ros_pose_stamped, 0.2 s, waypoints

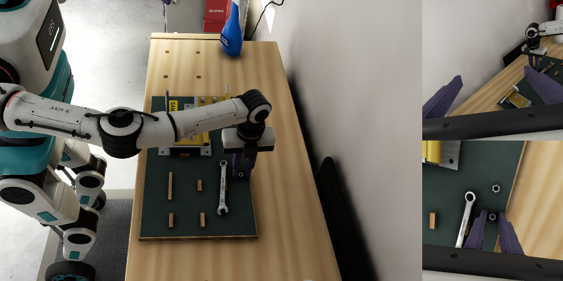R 635 -238 913, 0 -1 -100, 100 6 0, 24. L 477 154 1256, 76 -55 -34, -62 -77 -15, 128. Base. Camera 466 -831 1747, 8 65 -76, 100 -6 5
right_pose: {position: {x: 0.6351, y: -0.2377, z: 0.9130}, orientation: {x: 0.687, y: 0.726, z: -0.002, w: 0.002}}
right_gripper: {position: 0.0239}
left_pose: {position: {x: 0.4765, y: 0.1539, z: 1.2560}, orientation: {x: 0.756, y: -0.312, z: 0.559, w: 0.133}}
left_gripper: {position: 0.1280}
base: {forward: 0.0000, left: 0.0000, turn_left: 0.000}

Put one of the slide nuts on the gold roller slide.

right_pose: {position: {x: 0.6350, y: -0.2379, z: 0.9115}, orientation: {x: 0.687, y: 0.726, z: -0.002, w: 0.002}}
left_pose: {position: {x: 0.4762, y: 0.1538, z: 1.2562}, orientation: {x: 0.756, y: -0.312, z: 0.560, w: 0.133}}
base: {forward: 0.0001, left: 0.0000, turn_left: 0.000}
